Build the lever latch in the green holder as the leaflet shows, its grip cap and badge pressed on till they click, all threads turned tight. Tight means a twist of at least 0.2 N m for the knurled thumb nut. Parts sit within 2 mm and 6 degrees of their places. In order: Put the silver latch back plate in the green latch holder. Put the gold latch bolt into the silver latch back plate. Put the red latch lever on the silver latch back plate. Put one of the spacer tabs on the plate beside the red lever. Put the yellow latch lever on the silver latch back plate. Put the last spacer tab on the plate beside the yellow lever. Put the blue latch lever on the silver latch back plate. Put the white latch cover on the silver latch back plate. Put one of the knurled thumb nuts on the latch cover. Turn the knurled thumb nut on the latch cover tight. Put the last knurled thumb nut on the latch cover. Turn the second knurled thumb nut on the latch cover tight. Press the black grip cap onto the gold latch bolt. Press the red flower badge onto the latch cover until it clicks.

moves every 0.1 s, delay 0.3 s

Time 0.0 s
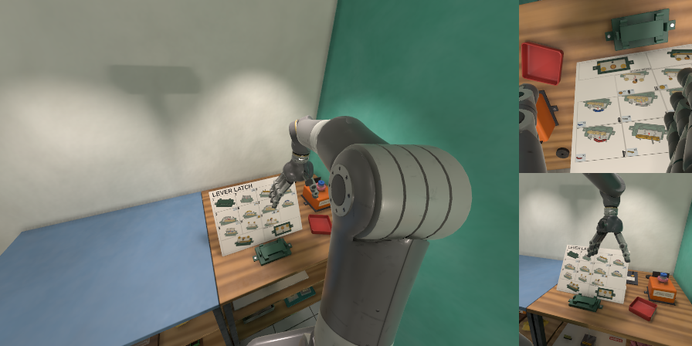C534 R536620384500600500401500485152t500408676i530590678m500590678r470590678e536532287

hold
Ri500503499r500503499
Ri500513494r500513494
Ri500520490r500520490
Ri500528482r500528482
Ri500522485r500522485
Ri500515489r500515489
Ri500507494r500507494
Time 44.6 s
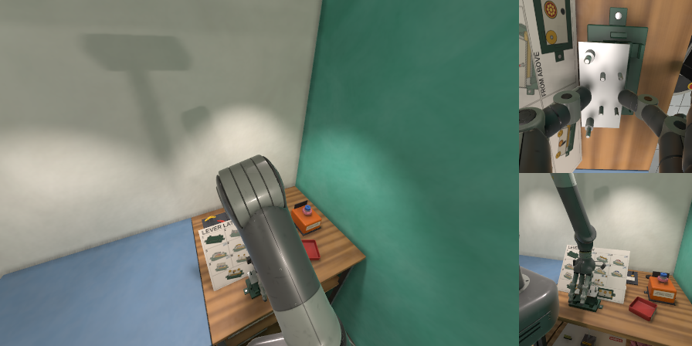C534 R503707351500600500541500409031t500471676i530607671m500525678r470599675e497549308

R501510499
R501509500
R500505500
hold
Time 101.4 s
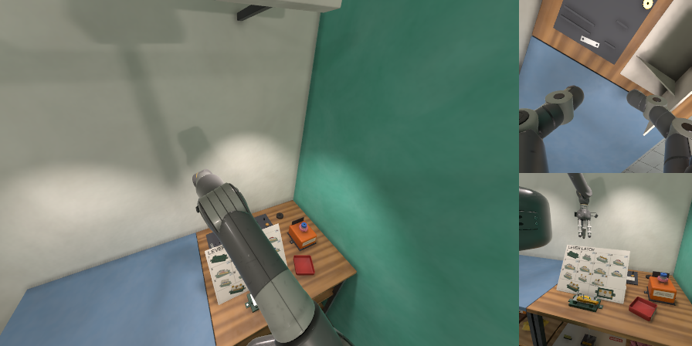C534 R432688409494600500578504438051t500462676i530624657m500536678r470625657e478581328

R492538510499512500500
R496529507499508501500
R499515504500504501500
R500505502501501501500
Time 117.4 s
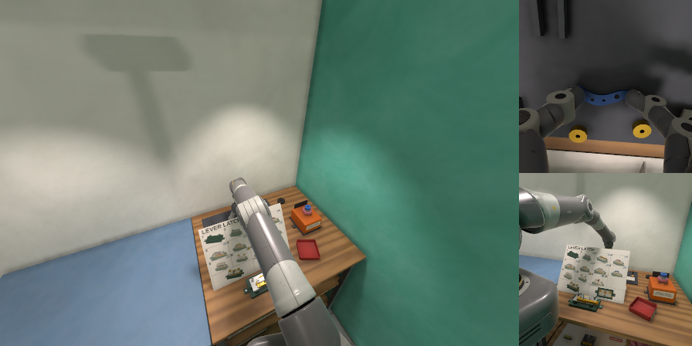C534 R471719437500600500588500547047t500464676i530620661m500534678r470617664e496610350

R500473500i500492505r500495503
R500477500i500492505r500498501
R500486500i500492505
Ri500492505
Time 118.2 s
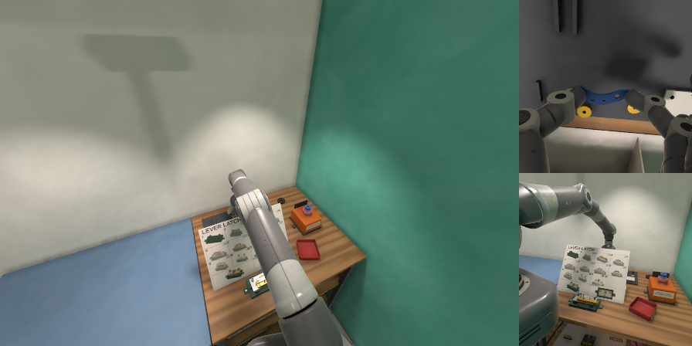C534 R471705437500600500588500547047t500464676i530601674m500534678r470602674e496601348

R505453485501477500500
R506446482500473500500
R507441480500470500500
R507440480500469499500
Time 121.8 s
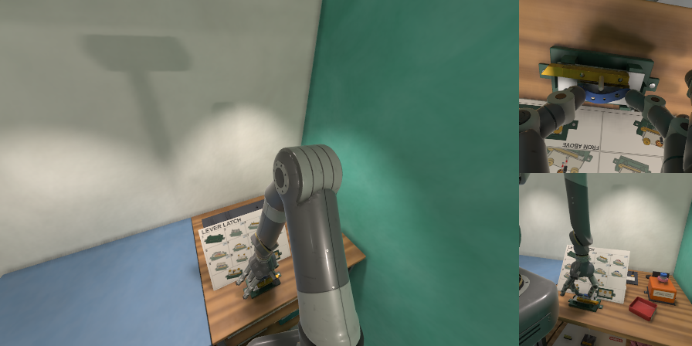C534 R503708346498600503413499450047t500464676i530598676m500534678r470602674e521545315

R501507499
hold
R499501500
hold
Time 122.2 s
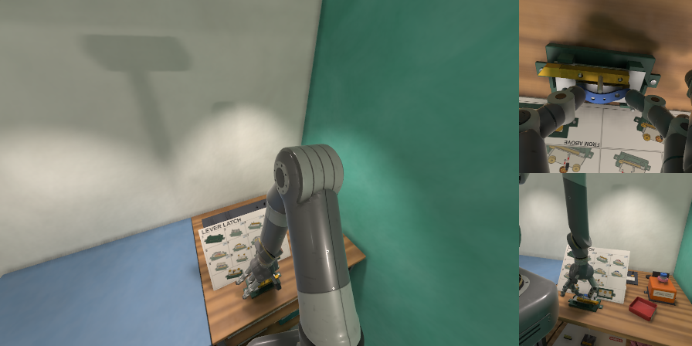C534 R503709347492599511412498452047t500464676i530598676m500534678r470602674e522545315

hold
Rt500508498i500503498m500487496r500507496
Rt500503499i500512493m500494498r500507495
Rt500497500i500520487m500502500r500515489
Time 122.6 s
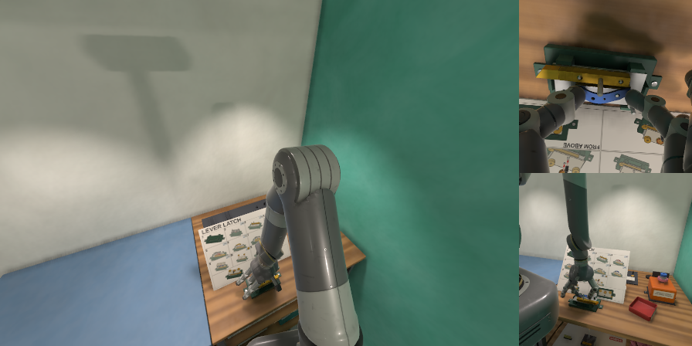C534 R503710346492599512412498452047t500464676i530598676m500534678r470602674e521546316

Rt500495500m500505500r500520484
Rt500495500i500514489m500506500r500520484
Rt500495500i500510491m500504500
Ri500507494r500509492
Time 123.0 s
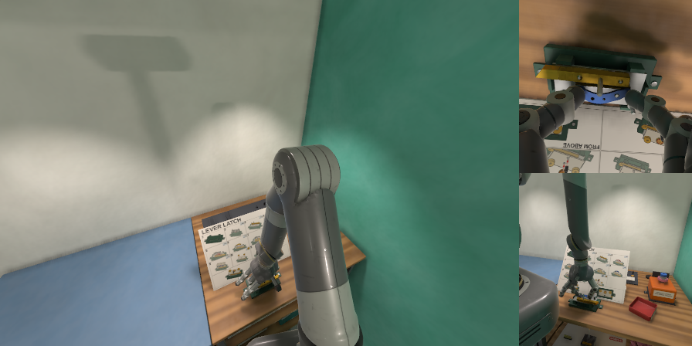C534 R503710346492599512412498452048t500463676i530612667m500534678r470608670e521546316

Rt500497500r500505496
R500494500499501499500r500505496
R500483500498501498500t500499501
R500470503496500497500t500501500r500501499
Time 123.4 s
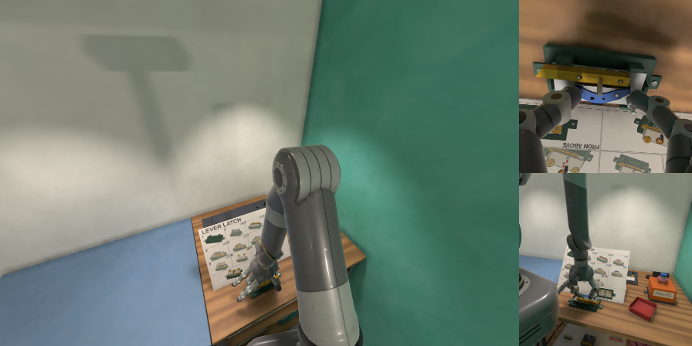C534 R503710346492599512413498452057t500459676i530623658m500539678r470621660e521546316

R501458508493500495500r500501499
R501450519493500495500t500492500m500510500
R502448532t500483500m500518500
R503447540497501499500t500476500m500525500
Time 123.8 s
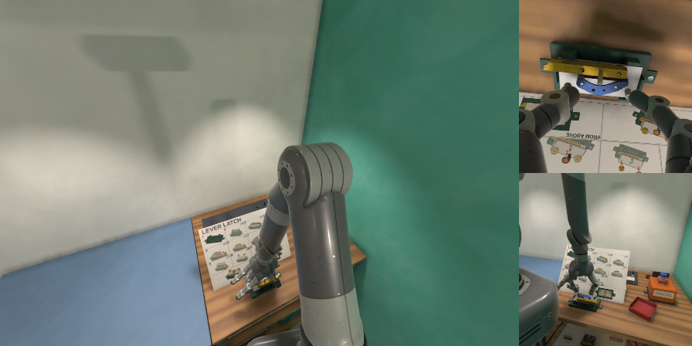C534 R503703347494599509412499452058t500457676i530625657m500539678r470624658e524542310

R503447543t500475500m500527500
R503448545498501499500t500479500m500521500
R503450545t500485500
R504454550499501499500t500491500
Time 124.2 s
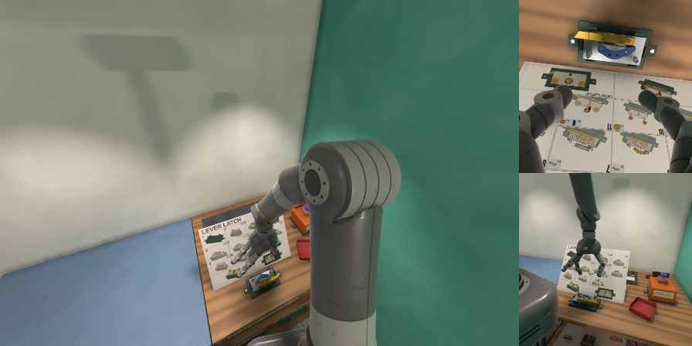C534 R504680359499600502412500452086t500445676i530625657m500554678r470624658e531536298

R505460555
R505469560498501499500e497516534
R505477563
R504486564499501499500
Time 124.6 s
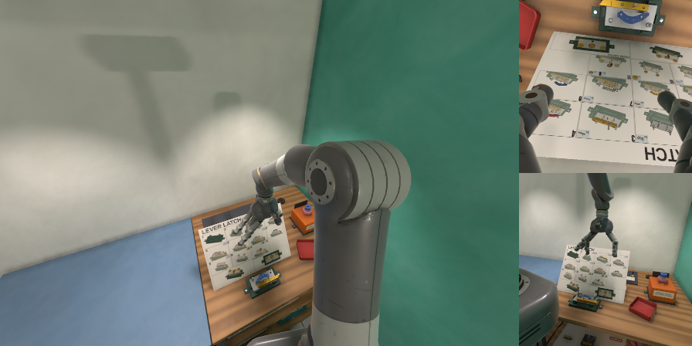C534 R506657379500600500412500453127t500424676i530625657m500575678r470624658e532536299

R505494562
R506502559500501500500
R505511555500501499500e487541544
R504519552500501499500e484547543
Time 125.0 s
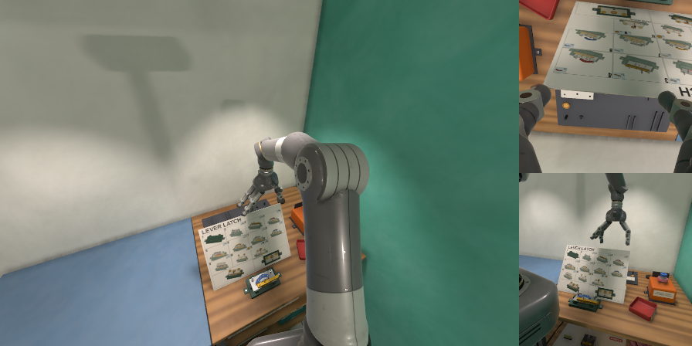C534 R508646406501600498411500454129t500422676i530625657m500575678r470624658e531545317

R502531547
R504545541500500499500
R504557531500501499500
R501565519
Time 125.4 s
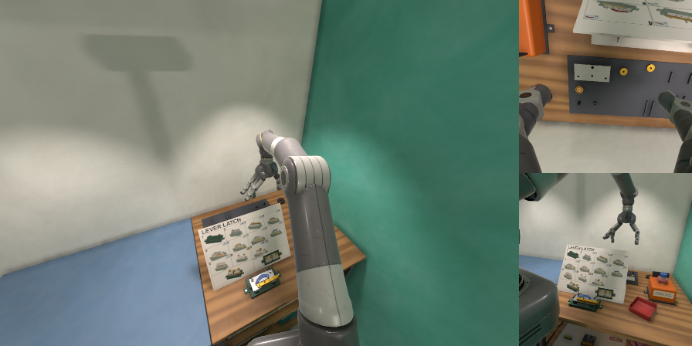C534 R510649430502600496410499456130t500422676i530625657m500575678r470624658e527564337

R500568511501500499500
R501569508500500499500
R501566507
R501560505
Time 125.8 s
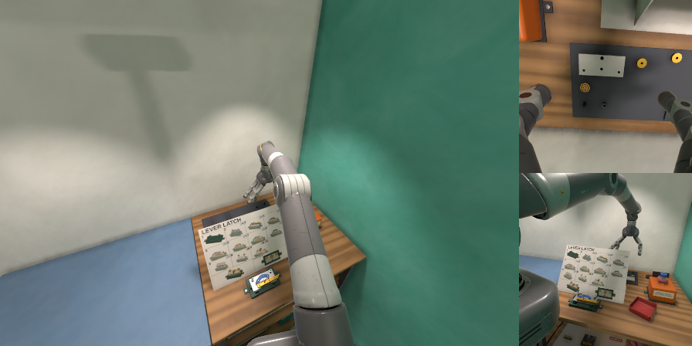C534 R511673443502600494410499457130t500422676i530625657m500575678r470624658e525587351

R501549502501501500500
R501540500
R500526501
R500511500
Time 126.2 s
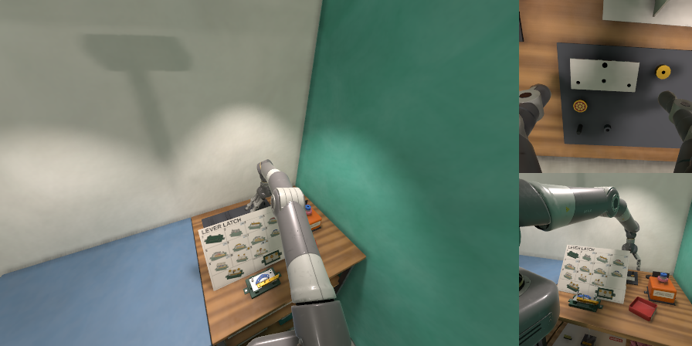C534 R511701446503600493410500457130t500422676i530625657m500575678r470624658e524605357

hold
hold
R500502500
R500508500
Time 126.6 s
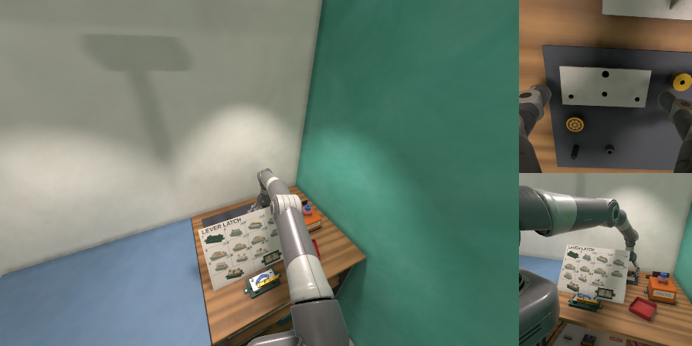C534 R511712446503600493409500458130t500422676i530625657m500575678r470624658e524612358

R500514500501500500500
R500516500
R500513500
R500506500
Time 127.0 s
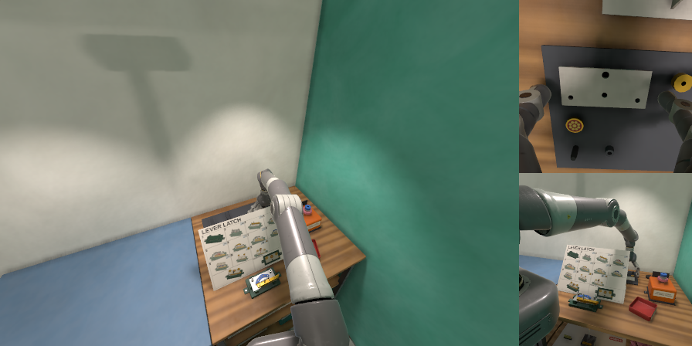C534 R511715446503600494409500458130t500422676i530625657m500575678r470624658e524614359

hold
R500501500
hold
Rt500509500m500492500r500501499
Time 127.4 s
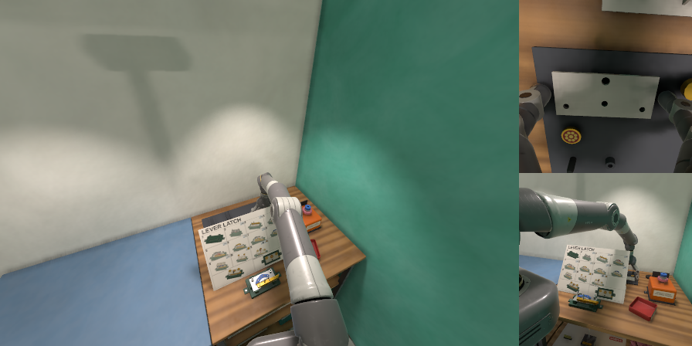C534 R511719446503600494409500458130t500422676i530625657m500575678r470624658e524616359

Rt500513500m500489500
R500500500500500500500m500488500
Rt500501500i500499501m500495501r500501499
Rt500507501i500494505m500484502r500498502
Rt500515502i500493506m500471502r500494505
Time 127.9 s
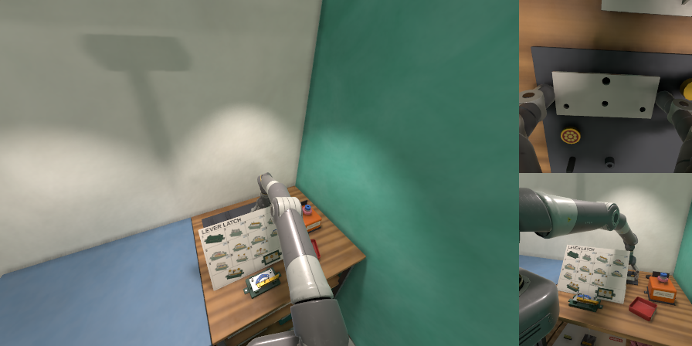C534 R511719446503600494409500458116t500430676i530625657m500570678r470623659e524616359

R500498500t500518502i500492506m500469501r500491507
R501494500t500522500i500492506m500467499r500491507
R500486500t500523500i500492506r500494504
R500476501i500492505r500497502
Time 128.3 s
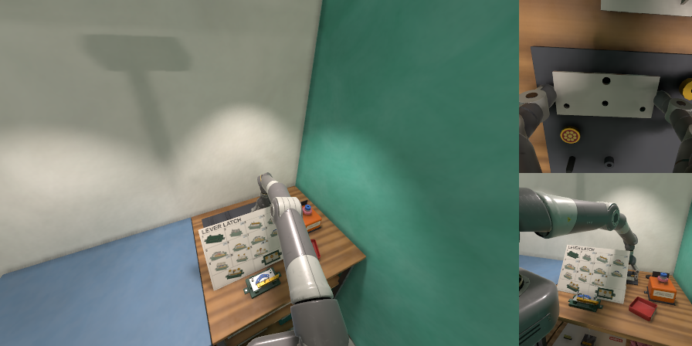C534 R511719446503600494409500458114t500430677i530619661m500567679r470618663e524616359

R499471501i500492505
R499474500i500492505r500501499
R500482500i500492505
R500491500i500492505
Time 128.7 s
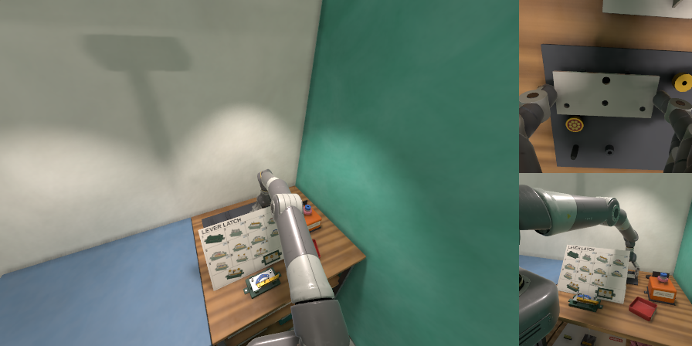C534 R511712446503600494409500458114t500430676i530609668m500567679r470606671e524611358

Ri500492504
hold
hold
R500484499i500497501
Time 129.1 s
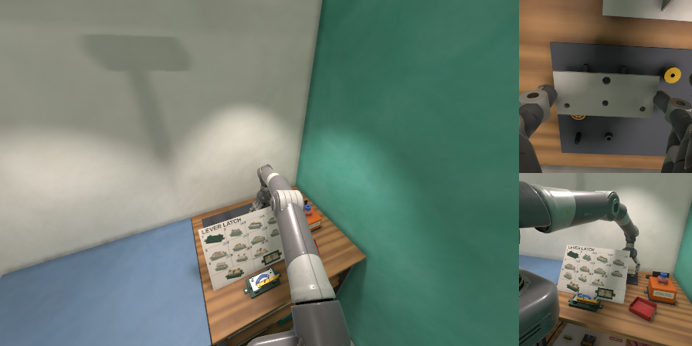C534 R511705446503600494409500458114t500431676i530599674m500567679r470603673e524607357

R500466497
R500449496
R500441494
R500437494
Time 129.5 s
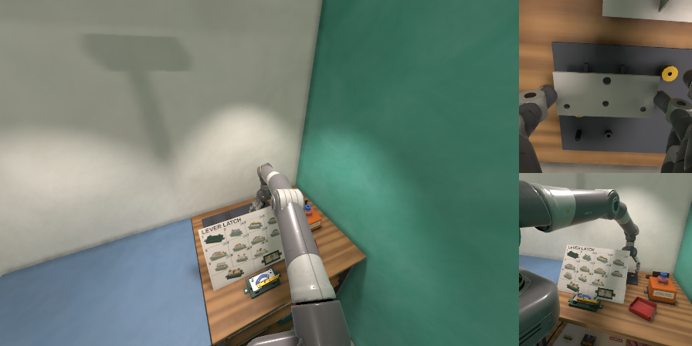C534 R511701446503600494409500458114t500431676i530595676m500568679r470603674e524605357

R499436491
R499437484
R498442475
R498454465
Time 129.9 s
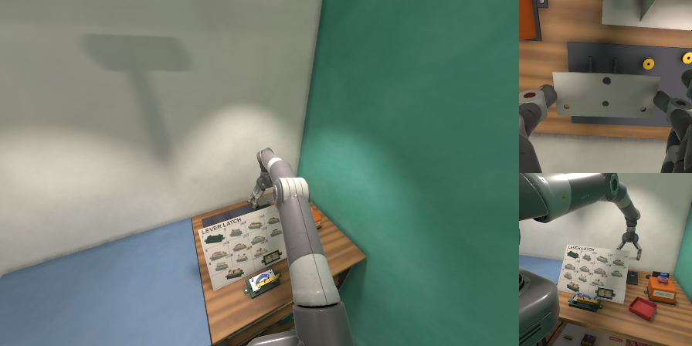C534 R511675444503600495410500457114t500431676i530594676m500568679r470603674e525590352

R497466457
R496478451498501499500
R496488447
R495496443
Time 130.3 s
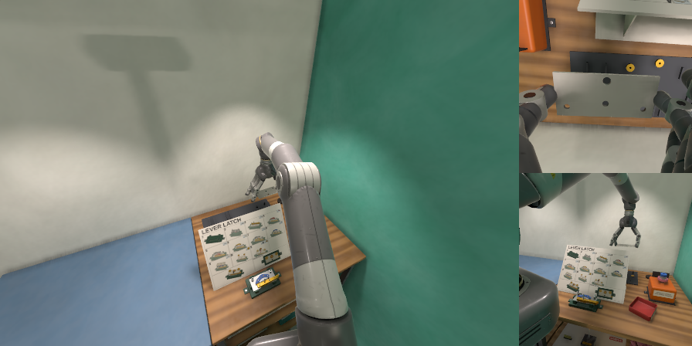C534 R510653431503600495410501457114t500431676i530594676m500568679r470603674e525569341

R495504439
R496512437
R496521440
R495529444
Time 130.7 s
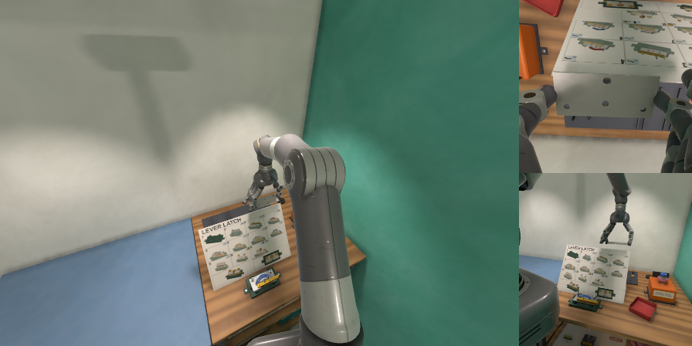C534 R508649404504600494409501458114t500431676i530594676m500568679r470603674e528546318

R495536449
R496541453
R497546457
R498549459
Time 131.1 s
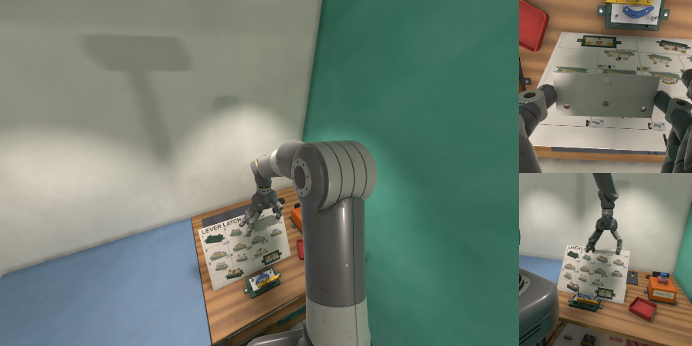C534 R506660381504600494409501458114t500431676i530594676m500568679r470603674e528539306

R498549460
R497547463
R497543469
R498538477
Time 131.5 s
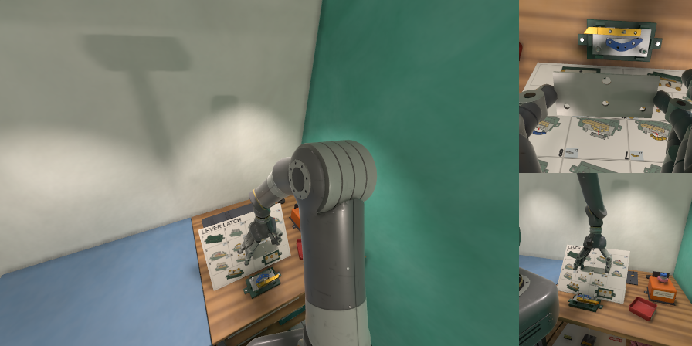C534 R505681362504600493409501458114t500431676i530594676m500568679r470603674e527539304

R500531487
R500522494
R500510498
hold
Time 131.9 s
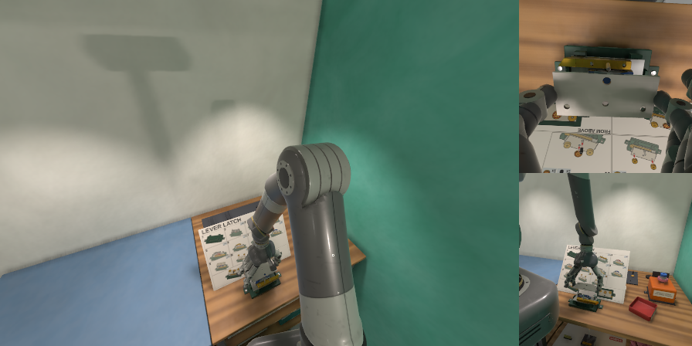C534 R504700350504600493409501458114t500431676i530594676m500568679r470603674e523543312

R500499500
hold
R500501500
R501505500500501501500
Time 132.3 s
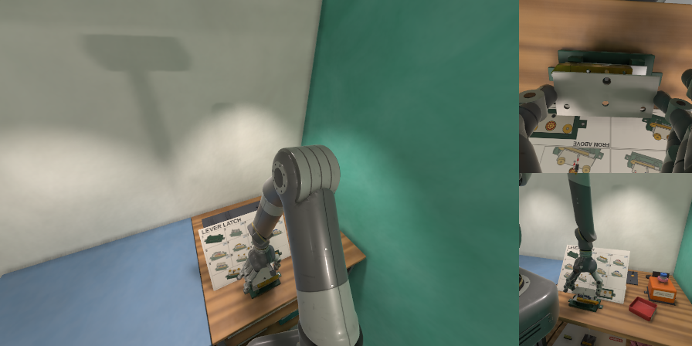C534 R504704349504600493409501458114t500431676i530594676m500568679r470603674e521546316

R501509500500502502500
R501511500
R500510500
R500510500
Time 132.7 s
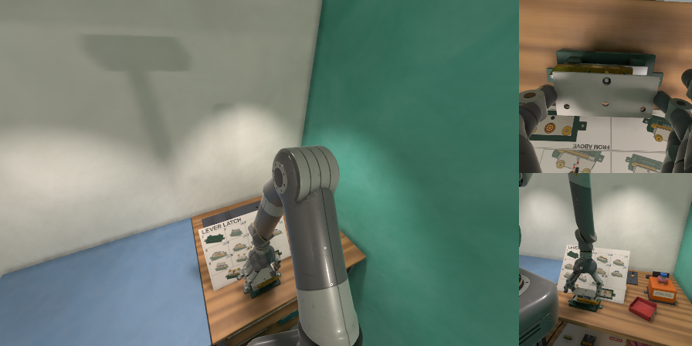C534 R504706349503600493409500459114t500431676i530594676m500568679r470603674e521547317

R500509500
R500504500e495503503
Re496500500
hold
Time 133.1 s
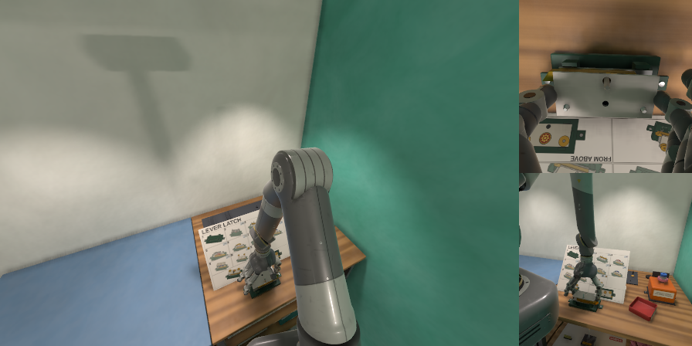C534 R504711349502600493408499460114t500431676i530594676m500568679r470603674e521550322

hold
Rt500513501m500480500r500503498
R500501500t500502500m500497500r500501500
Rt500499500m500501500
Rt500497500m500502500
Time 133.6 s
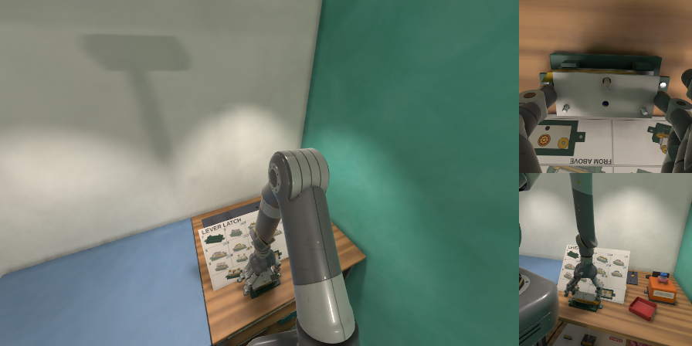C534 R504712349502600493408499460114t500431676i530594676m500568679r470603674e519551322

R500500500t500496501m500503501
Rr500498501
Rt500497500i500507497m500505500r500504497
Rt500498500i500516491r500513491
R500496500t500497500i500517491r500514490
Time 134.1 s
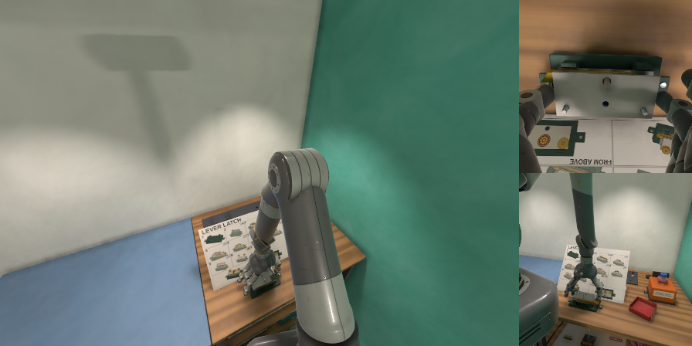C534 R504712349502600493408499460122t500427676i530594676m500572678r470603673e519551322

R500485500t500496500i500516490m500502500r500514490
R500473502i500514490r500511491
R499460508500501500500i500512490r500508493
R497451516500503501500t500502500i500510492m500494500r500506495
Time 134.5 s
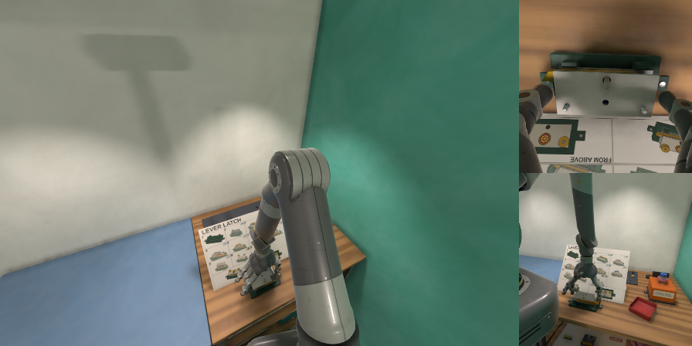C534 R504711349502600493408499460129t500424676i530609668m500575678r470614666e520550322

R496448528500506502500t500511499m500489499
R494447537500508502500t500511499m500489499
R493447541500509502500t500509500m500489500
R493447541501510502500t500506500m500487500
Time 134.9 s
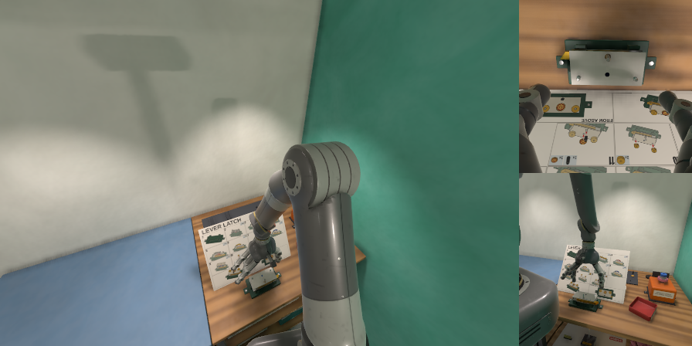C534 R503689356500600494407498464124t500424676i530625657m500571678r470625657e526540307

R494446541501509502500t500505500m500487500
R493448542500509502500t500506500m500488500
R492453547499509501500t500508499m500488500
R490463552499509499500t500509500m500488501
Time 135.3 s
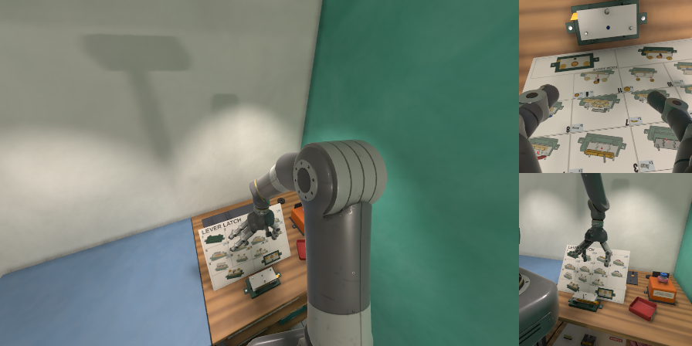C534 R500668372496600496403496476103t500433676i530625656m500559678r470625657e528537302

R487479555498509498500t500510500m500488500
R486492555497508496500t500510500m500488500e481531547
R487505551496507495500t500509500m500488500
R486514546497506495500t500511500m500488500
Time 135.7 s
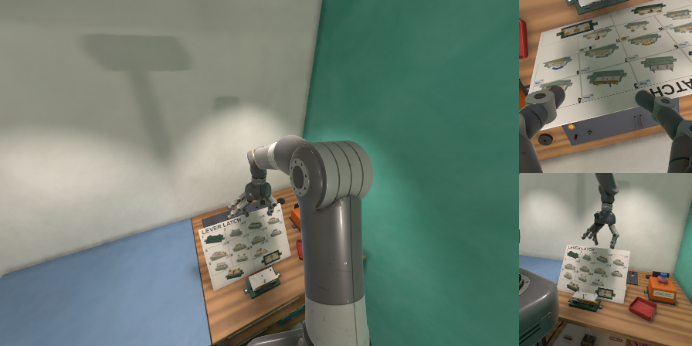C534 R496649393496600496401495489080t500441676i530625656m500544678r470625657e528540307

R488519543498506494500t500512500m500488500
R489524540498508495500t500512500m500488500
R490531537499511495500t500512500m500489500
R493539533501515495500t500512500m500495500
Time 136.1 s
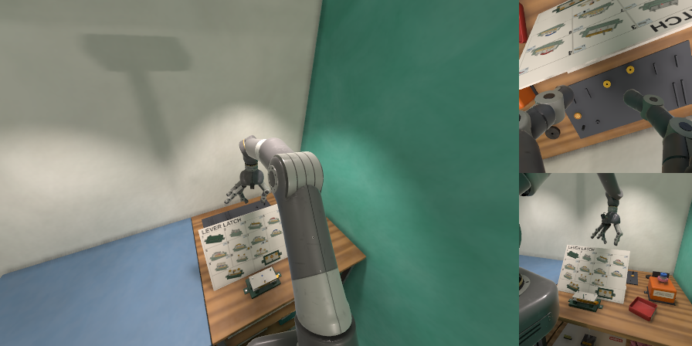C534 R491651414502599490400502500055t500452676i530625656m500530678r470625657e519555328

R496551525505523497500t500512500m500496500
R500561516508531499500t500513500
R504564507509534501500t500513500
R506562501509532502500t500503499i500499501m500494498r500499501
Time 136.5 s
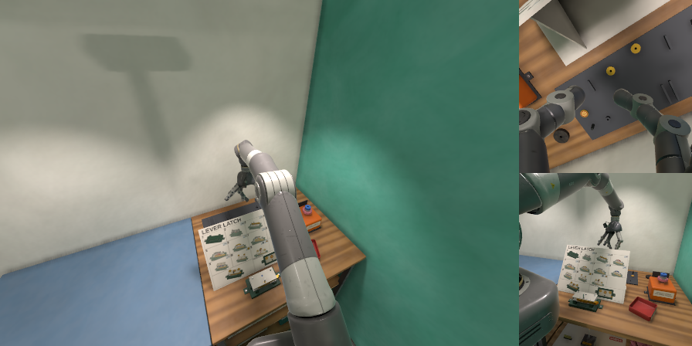C534 R487666429507599487403510520031t500465676i530625656m500520678r470625657e511578344

R505557499507526502500t500502500m500500499
R503551499506518502500t500503499m500497499
R502542499504510502500t500509498i500496504m500492497r500497502
R501530499t500513496i500493506m500484494r500493506
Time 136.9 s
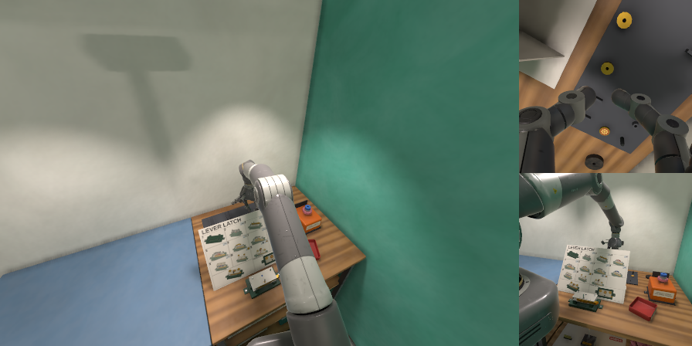C534 R489693432503600496424505565017t500476676i530625657m500516678r470625657e510585347

R501515500t500499500i500501499m500503501r500501499
Rt500498501m500509503
Rt500496502
hold
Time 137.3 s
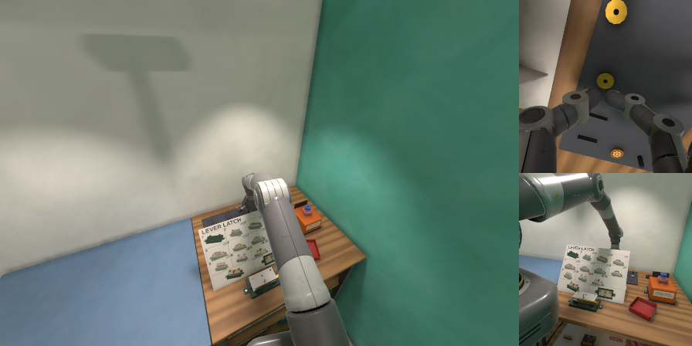C534 R489709432501600499433501574000t500484674i530620661m500506674r470620661e510590350

R499503500t500499501r500501499
R499511500
R499516500
R499516501
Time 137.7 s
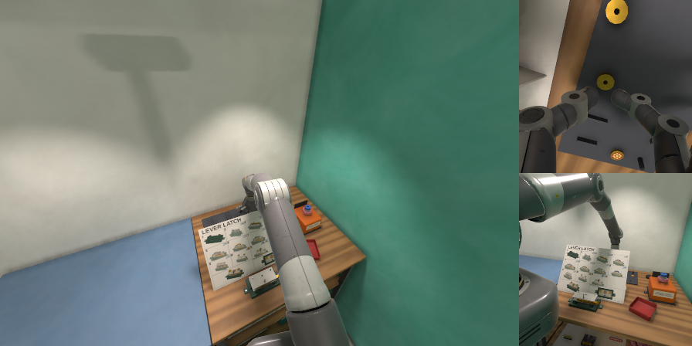C534 R489710432500600500433500574014t500480675i530625657m500517678r470624658e510590350

R500512500
R500505500
hold
Rt500502500m500499500
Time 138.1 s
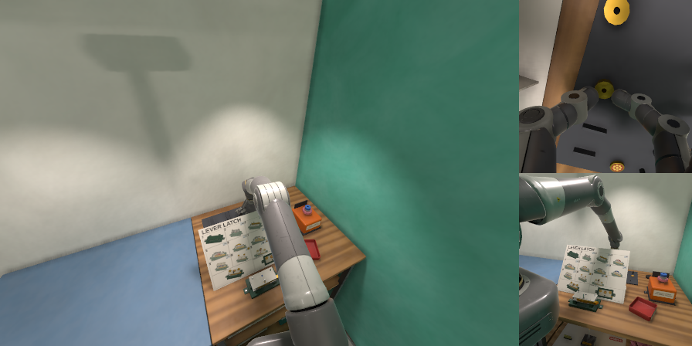C534 R489716432501600500433501574015t500480676i530625657m500517678r470624657e510594351

Rt500505500m500496500
hold
Rt500505500m500496500
Rt500505500m500496500
Rt500505500m500496500
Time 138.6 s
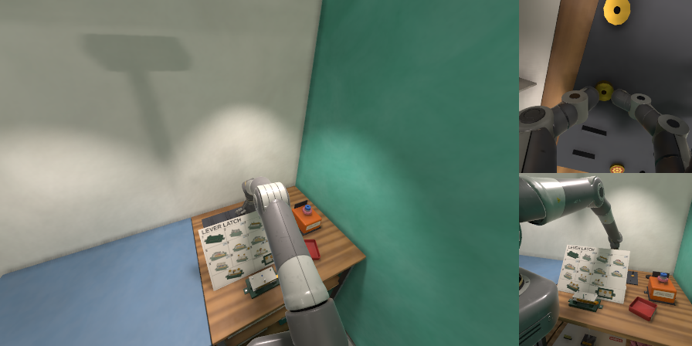C534 R489717432500600500433500574012t500481676i530625657m500517678r470624657e510595351

Rt500505500m500496500
Rt500505500m500501500
Rt500504498i500498501m500493497r500498501
Rt500509495i500494505m500485493r500493506
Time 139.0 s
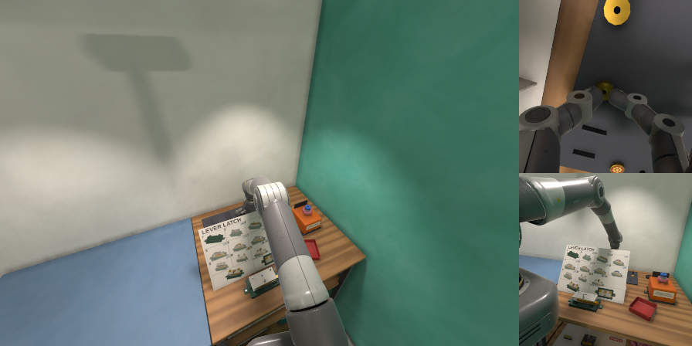C534 R489716433500600500433500574004t500486676i530625657m500513678r470624657e510595351

Rt500513493i500493506m500477489r500493506
R500497500i500492506r500492506
R500492500i500492506r500492506
R500482500i500492506r500492506
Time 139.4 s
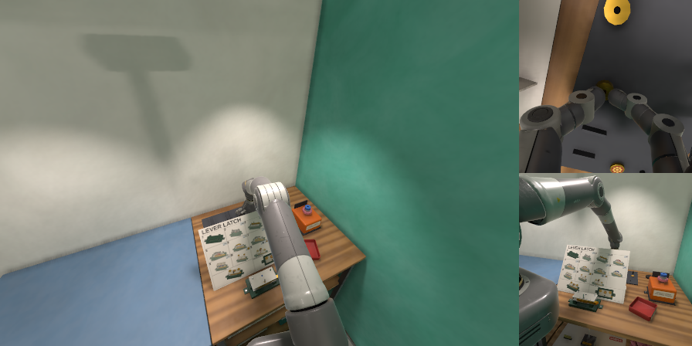C534 R489716432500600500433500574003t500487676i530621660m500513678r470621660e510595351

R500475500i500492505r500492505
R500473500i500492505r500492505
R500476500i500492505r500492505
R500484500i500492505r500492505
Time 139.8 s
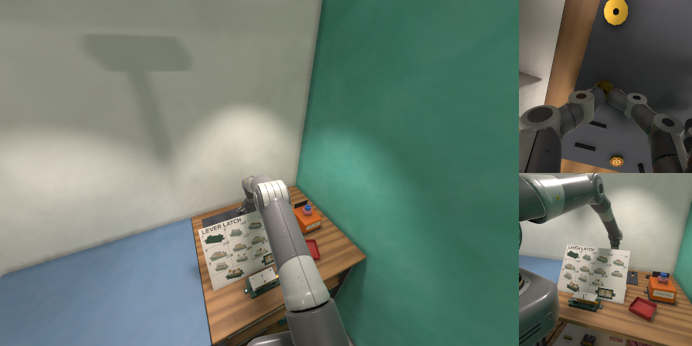C534 R489711432500600500433500574003t500487676i530612667m500513678r470612667e510592350

Ri500492505r500492504
hold
hold
R500483499500492500500r500496501
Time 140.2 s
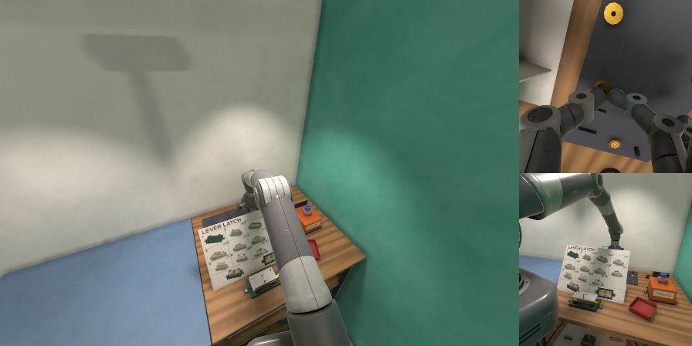C534 R489702432500600500433500574003t500487676i530602673m500513678r470602673e510586348

R500465497500483500500
R501448496500475500500
R501440496499469500500
R500435496499466500500
